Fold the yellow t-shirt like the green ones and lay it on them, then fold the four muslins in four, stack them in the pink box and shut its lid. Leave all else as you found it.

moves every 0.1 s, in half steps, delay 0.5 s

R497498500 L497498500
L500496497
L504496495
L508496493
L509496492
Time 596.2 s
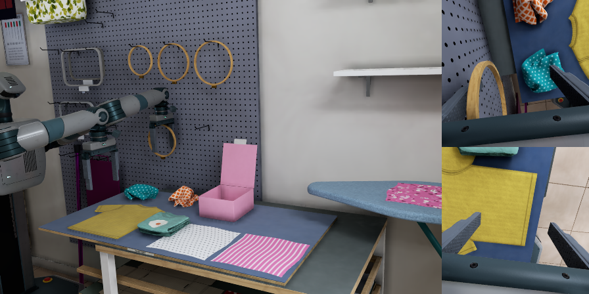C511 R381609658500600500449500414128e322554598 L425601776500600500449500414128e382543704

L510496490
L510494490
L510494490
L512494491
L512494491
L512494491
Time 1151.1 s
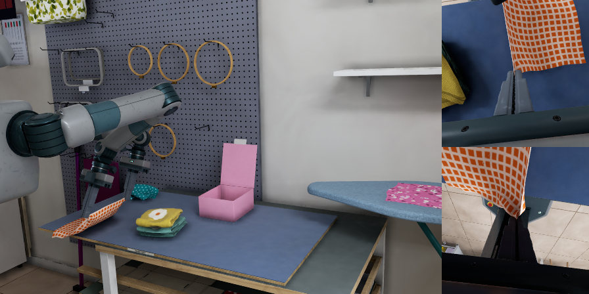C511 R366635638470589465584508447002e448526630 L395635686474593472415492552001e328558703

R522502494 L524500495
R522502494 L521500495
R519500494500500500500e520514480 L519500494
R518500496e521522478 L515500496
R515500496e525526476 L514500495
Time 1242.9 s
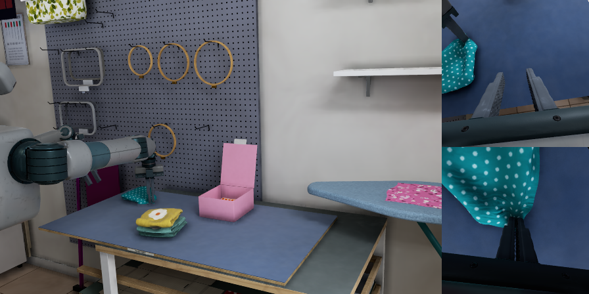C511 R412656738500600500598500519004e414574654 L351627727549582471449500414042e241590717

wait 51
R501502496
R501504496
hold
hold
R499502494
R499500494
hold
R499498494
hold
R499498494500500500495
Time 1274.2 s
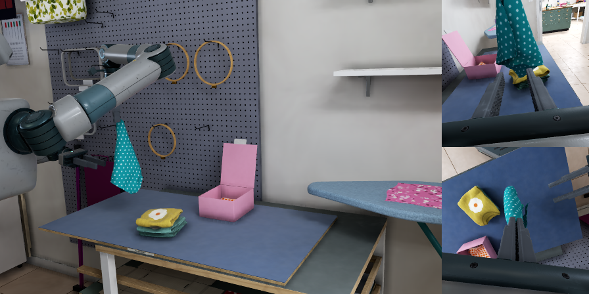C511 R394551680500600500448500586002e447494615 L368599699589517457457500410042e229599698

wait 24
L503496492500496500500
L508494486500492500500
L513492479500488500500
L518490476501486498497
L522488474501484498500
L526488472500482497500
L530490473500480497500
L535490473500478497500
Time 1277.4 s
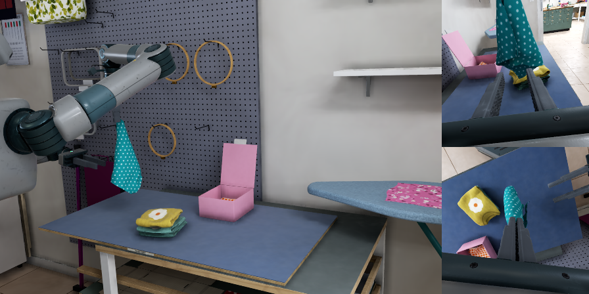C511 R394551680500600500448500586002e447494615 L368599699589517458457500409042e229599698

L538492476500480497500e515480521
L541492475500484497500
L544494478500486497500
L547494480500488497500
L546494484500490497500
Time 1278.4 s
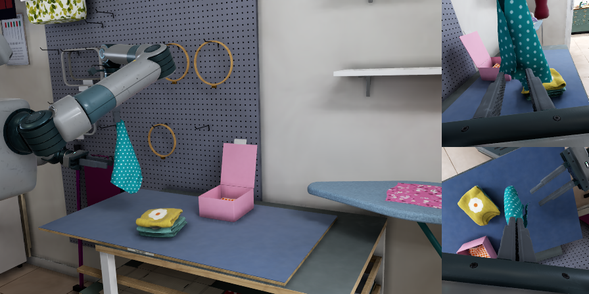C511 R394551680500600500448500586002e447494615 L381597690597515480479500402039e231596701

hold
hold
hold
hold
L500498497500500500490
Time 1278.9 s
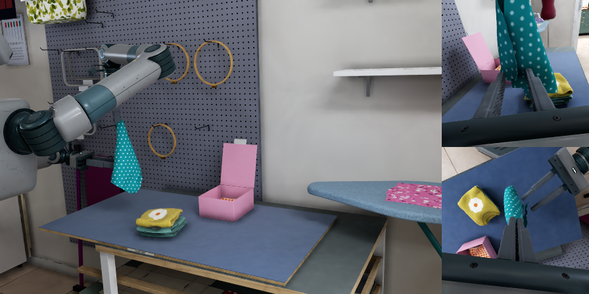C511 R394551680500600500448500586002e447494615 L388596689598514484484500401039e239602699

hold
hold
hold
L502498497500500500490
hold
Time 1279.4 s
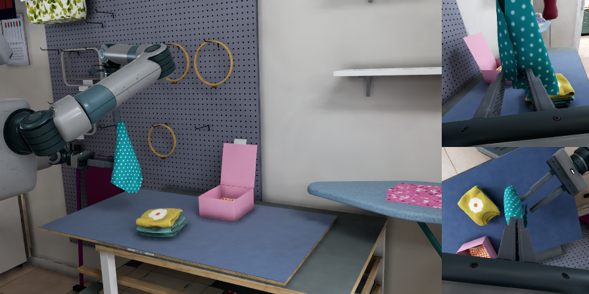C511 R394551680500600500448500586002e447494615 L389597689598514485485500401038e240604699

hold
hold
L500496497500500500481
L501496496
hold
L502498497
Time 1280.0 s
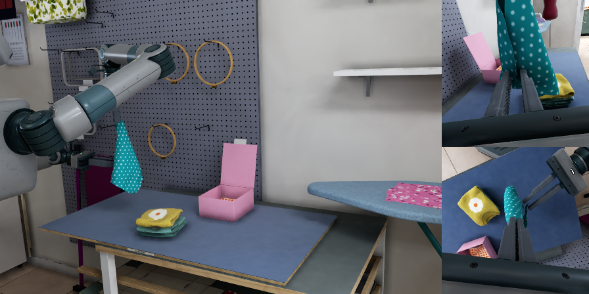C511 R394551680500600500448500586002e447494615 L389597688598514485485500401019e240604698

hold
hold
hold
hold
hold
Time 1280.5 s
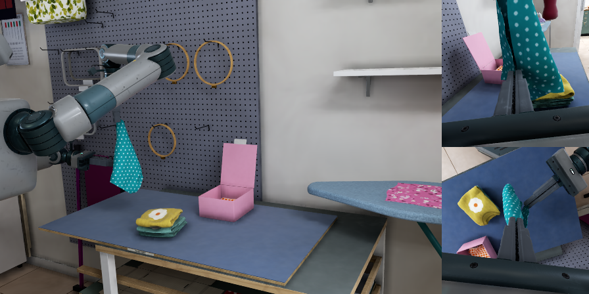C511 R394551680500600500448500586002e447494615 L389596688598514485485500401002e240604698

hold
hold
hold
hold
hold
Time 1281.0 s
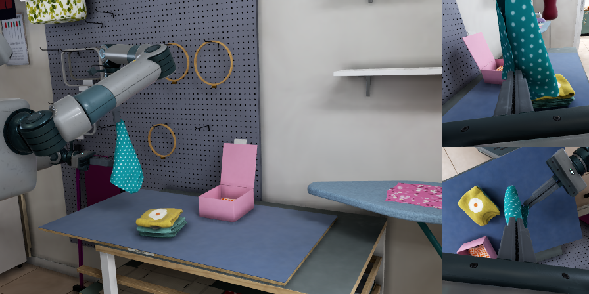C511 R394551680500600500448500586002e447494615 L390596688598514485485500401002e241604699

hold
hold
hold
hold
hold
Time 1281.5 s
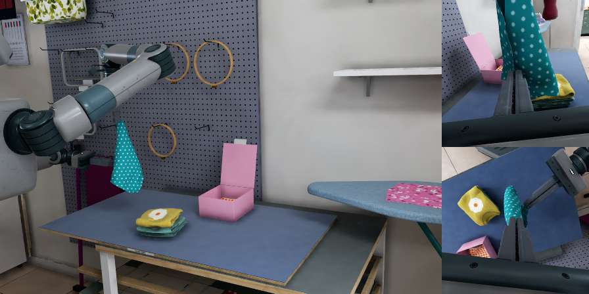C511 R394551680500600500448500586002e447494615 L390596688598514485485500401002e241604699

R500500497 L498498496502502501500
R498502493501496498500 L493498500503506502500
R494506491501490498500 L485500504505510506500
R489508487500486500500 L477502508504514511500
R488510486500484500500 L471500509505516514500e480420545
R486510485500482500500 L467500511505518514500e482426539
R485512484500482500500 L467500511507520515500
R483512483500480500500 L466500512507524515500
R480514483500478500500 L464500511507526518500
R479514482500476500500 L463498510507526518500
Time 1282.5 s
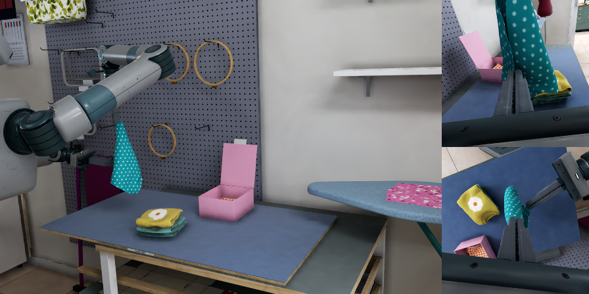C511 R393552679501600500444500583002e448494615 L387597689596518480480501402002e239599702

R477516481502476501500e501508506 L461498509507528518500
R477516481502474501500 L463498510509528519500
R475516479499474502500 L463498510509528519500
R474518481499472502500 L463500510510530520500
R473520480499472502500 L462500512510530520500
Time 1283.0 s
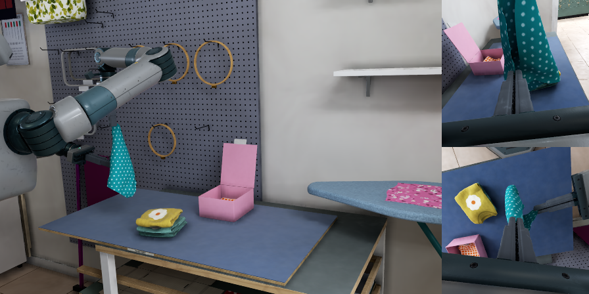C511 R390555677501600500434501575002e448496616 L381598692590529468466502406002e236587708

R470520480500470500500 L462498514513532519500
R467520481500470500500 L463496517516532519500
R464520481500470500500 L465496521519532519500
R461522482500470500500 L465496524520532520500
R459524482502468501500 L468494526520534520500
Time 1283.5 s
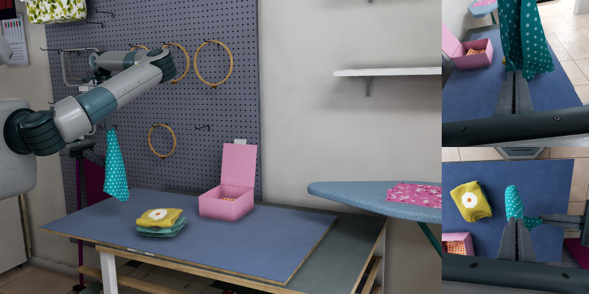C511 R385559674500600500422500562002e448497617 L374598694579541454449502414002e237582710

R457524484502468501500e485512524 L471492526520534520500
R456524482502468501500 L472492524520534520500
R456522482500468500500 L475492524521534518500e559450524
R455524484500466500500 L477492521521534518500
R456522485500466500500 L480492517521536518500
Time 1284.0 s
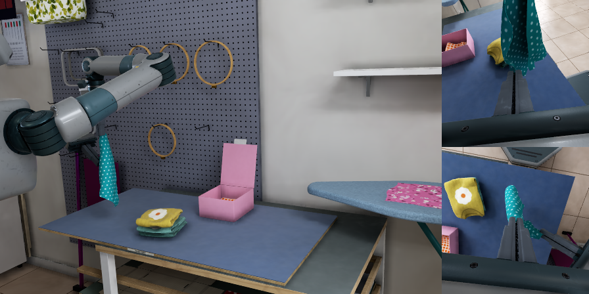C511 R379563670500600500411500546002e447500620 L367598699562555444432503427002e243575715

R456524485499466502500 L483490513524536515500
R456522485499466502500 L486490509525536513500
R456522485500466500500 L488490506527536510500
R455520484500466500500 L489490504527536507500
R456520485502468501500 L491488506527536507500
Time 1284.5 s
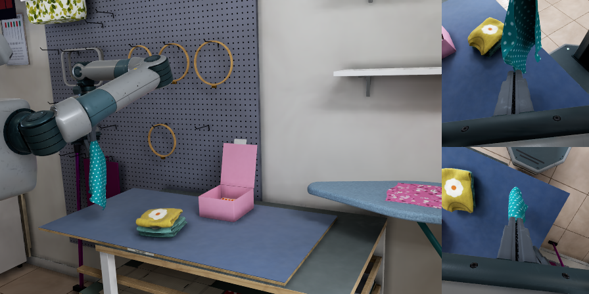C511 R370568668500600501403500525002e444502625 L361596704541569441417502445002e253567719

R456520485502468501500 L491488506525536506500
R458520486502468501500e473512527 L492486507525536506500
R457520488500468500500 L494488505525536506500
R457520488500468500500 L494486505526534505500
R457520491500468500500 L494486505526534505500e533462502
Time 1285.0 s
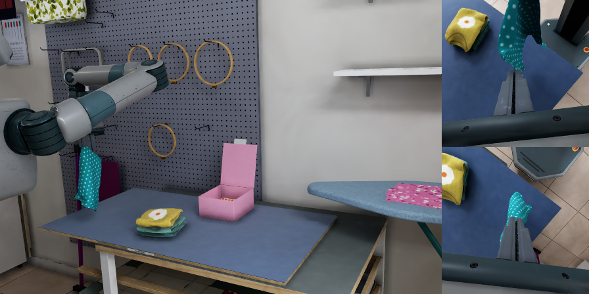C511 R362572665500600500400500503002e440505631 L359595706522581446406503466002e263559722

R459518492500468500500 L494486505526534505500e530450503
R459518495500468500500 L494488505524534505500e523440502
R458516496500470500500 L494486505523532502500
R458516499502470501500 L495486504521532498500
R458516499502472501500 L496486502521532495500
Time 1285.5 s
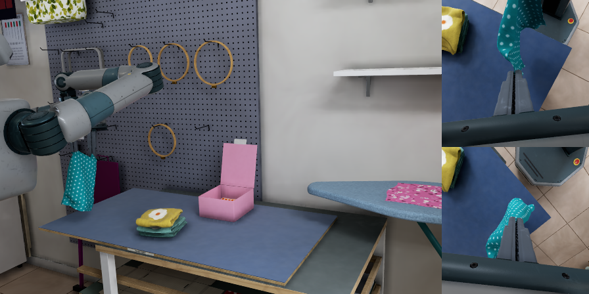C511 R353577663500600500402500481002e434507636 L357593707507590457401503490002e271553723

R460516500502472501500 L496488499522532494500e503470500
R462514502500472500500 L497488498522530494500e500458500
R463514503500474500500 L497488498519528494500e493458500
R463514503500474500500 L495490496518528493500
R465514504500476500500 L495490496516526495500
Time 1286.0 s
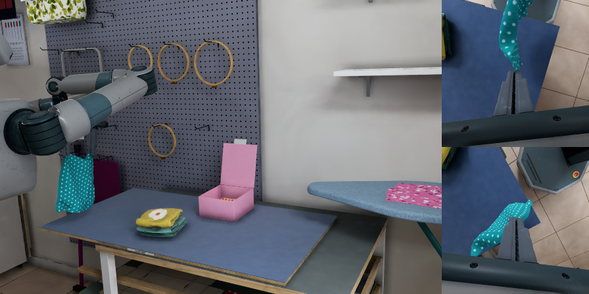C511 R345580663500600500408500462002e428510642 L356591709498596471401501512002e275543723

R466510505502478501500 L496488495516526495500
R468510503502478501500 L496488495515524496500
R470510503502480501500 L498490493515522496500
R472510504500480500500 L496490495515520496500
R474508505500482500500 L496490495514520495500
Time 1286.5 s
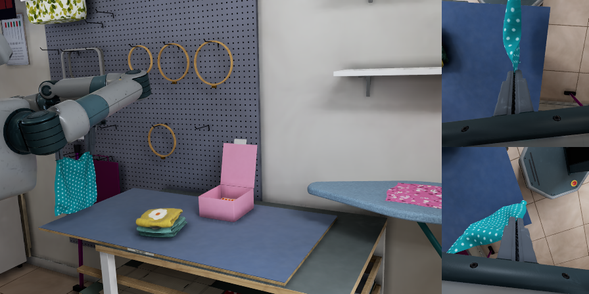C511 R338584664500600500416500446002e421513647 L355589709497599485405502531002e274537723

R476508505500484500500 L496490495512518497500
R483504503
hold
hold
L502498497500502500500
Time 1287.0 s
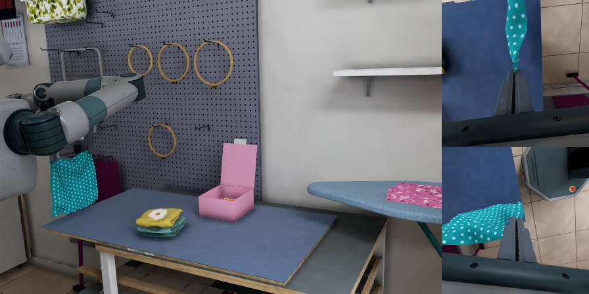C511 R332586665500600500424500435002e416516651 L355587708499600496411501546002e273534723

hold
hold
L500498497
hold
hold
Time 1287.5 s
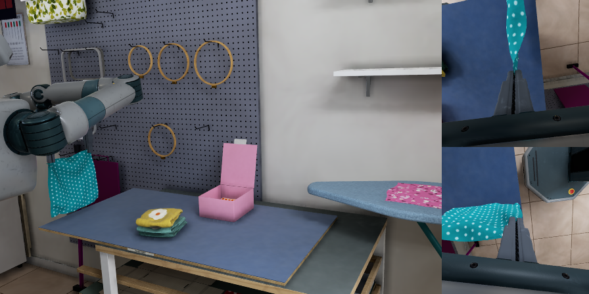C511 R329587666500600500428500430002e413517652 L354587708500600500414500551002e272533723

R501500498
hold
hold
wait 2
R499506494 L500508497
R496516489 L500518497
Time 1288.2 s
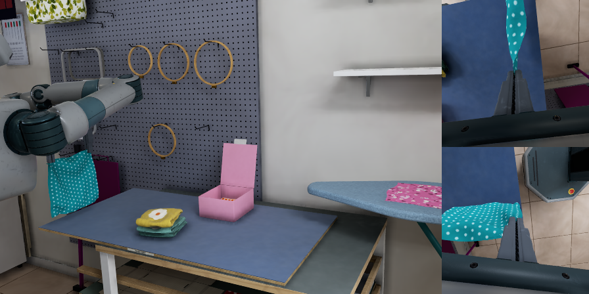C511 R329587666499600500428500430002e413517652 L354587708500600500414500552002e272533723

R492528487 L498530496
R492536484498498499500e491520508 L498538496
R492544484e494522508 L498544493
R493548482 L497550490501500498500
R495552484 L498552489
R499552484 L501550488
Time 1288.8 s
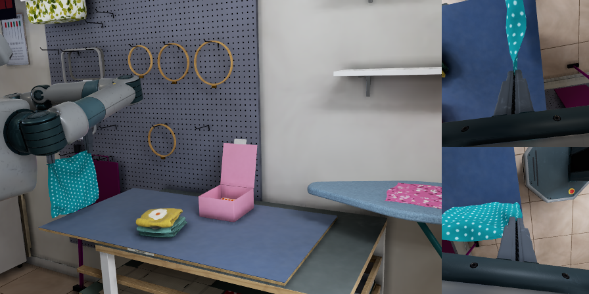C511 R329588666499600500428500431002e413518652 L354588708500600500414500552002e272534723

R506548485 L509546487
R515544483 L516542485
R525536479 L525536479
R532530477 L532530477
R536524474 L535522476
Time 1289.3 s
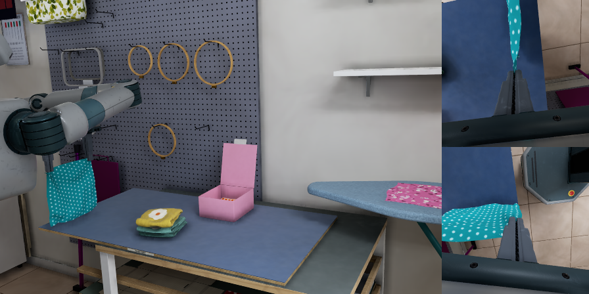C511 R327596663500600500428500430002e411522654 L353596707500600500414500552002e271539723

R534518478 L534516478
R525510483 L525510483
hold
hold
R501500496
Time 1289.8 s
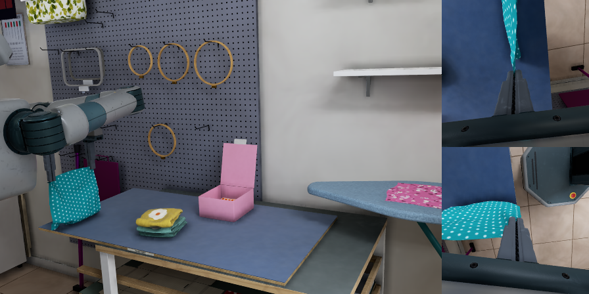C511 R330605660500600500429500430002e414528654 L357605705500600500414500552002e274544723

hold
hold
hold
hold
hold
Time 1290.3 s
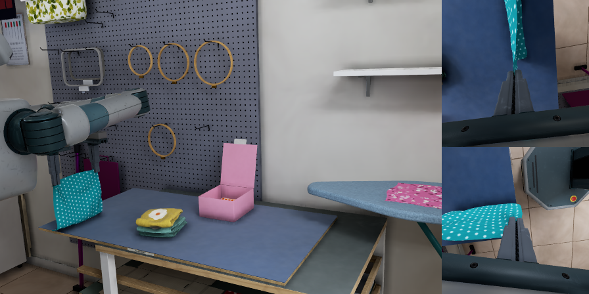C511 R335607658500600500429500430002e418530652 L361607702500600500414500552002e279546723

hold
R504498488 L502500487
R505500479 L505500479
R510502470 L510504470
R513506465 L513506465500498503500
R516510465 L518510466e534502495
R520512465 L522512467500500500500
R525518469500500497500 L527518470
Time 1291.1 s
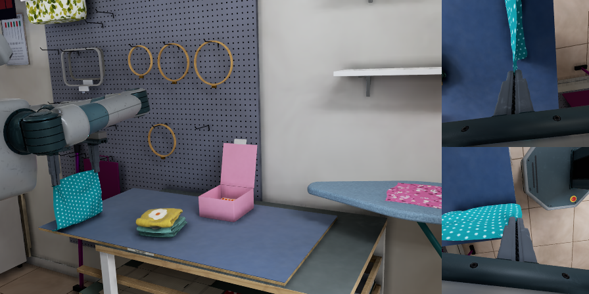C511 R335607658500600499429500430002e418530652 L361607702500600500414500552002e279546723

R529524471 L529524471498500496500
R532532474498500496500 L531530471
R535538473498500496500 L535536473498500496500
R536540472498500496500 L536538474498500496500
R537540473498500496500 L537540473498500496500
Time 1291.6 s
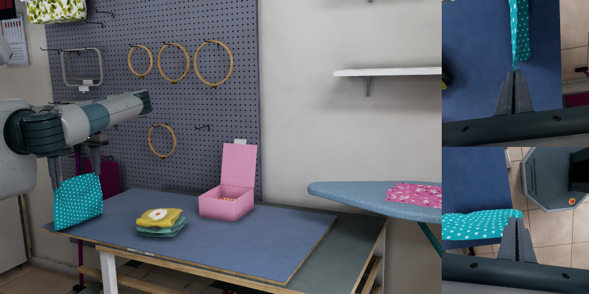C511 R337609652500600500429500430002e421530651 L364609696499600500414499551002e284546722

R539538474498500496500 L539538474498500496500
R539536474498500496500 L540536472498500496500
R541536475 L541536475498500496500
R541536475498500496500 L542536476
R542536476 L542534476498500496500
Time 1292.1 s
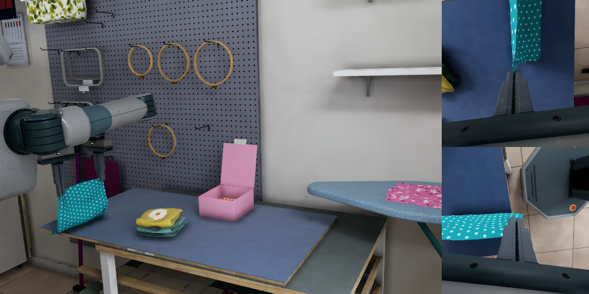C511 R343615647502600499428501430002e425534649 L370615691501600499414502551002e289550721

R539534477498500496500 L541534478
R539534477 L538532478499500494500
R537532477498500496500 L537532477
R537530477 L534530478499500494500
R533528479498500496500 L533530479498502496500
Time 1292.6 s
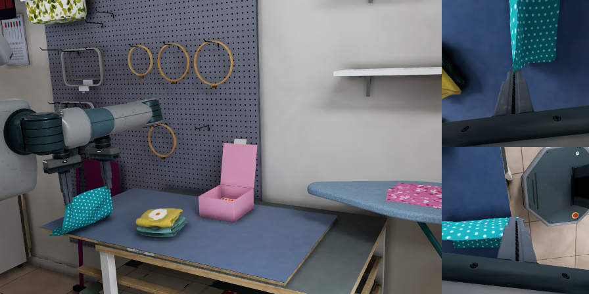C511 R350622643504600498428501430002e431539645 L377622688503600497414504551002e296556719

R531526481 L531526481
R529524481498500496500 L529524481498500496500
R525522483 L525522483
R522520484498500496500 L521518485498500496500
L516512489
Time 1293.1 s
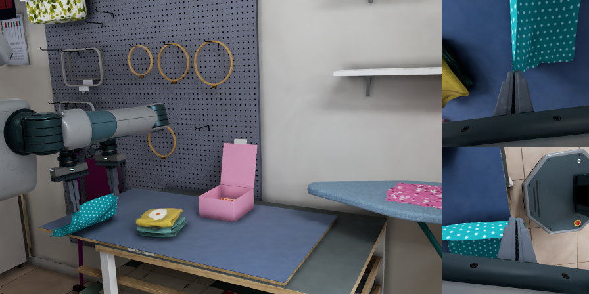C511 R359629639506600496428502430002e436544641 L385629683506600496414507551002e302561716

hold
hold
hold
L498498499
hold
